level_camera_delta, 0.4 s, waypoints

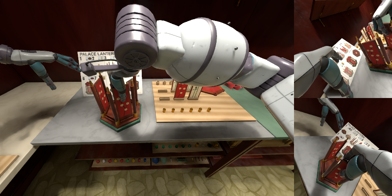R -106 246 322, -4 100 7, -51 -7 86, 2, tips 20 47 153, 34 69 154, 9 69 155. L -408 227 450, 24 94 26, -65 35 -68, 119, tips 22 14 152, 30 -130 154, 6 -130 154. Base. Head -1 39. Camera 434, 0 63 78, 100 0 0

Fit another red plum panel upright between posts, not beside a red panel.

R500501500500500500498t502512496i499495498m500495498 L501500501499500500500 B500500500
